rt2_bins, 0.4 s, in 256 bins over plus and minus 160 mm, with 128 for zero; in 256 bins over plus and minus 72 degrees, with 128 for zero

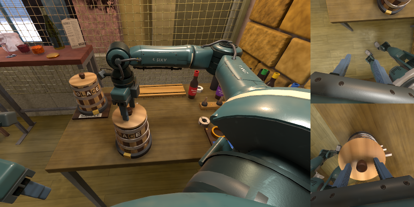R 428 -238 1065, -1 0 -100, 58 -81 0, 60. L 344 67 1100, 6 -10 -99, -82 -57 1, 60. Base. Head -43 41. Camera 91 -57 1425, 55 -51 -66, -68 -73 0

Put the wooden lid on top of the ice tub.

0 128 128 135 128 128 128 115 128 128 128 128 128 128 117 128 128 128 128 128
